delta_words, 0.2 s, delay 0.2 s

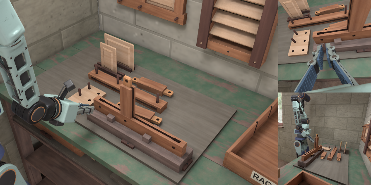R -165 737 830, 40 61 69, 87 -2 -49, 9. Base. Camera 878, 1 62 78, 100 -2 0

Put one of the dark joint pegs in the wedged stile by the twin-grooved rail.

R right 32 down 13 near 36 tipaway 15 cw 2 tipright 10 close 9 B500500500
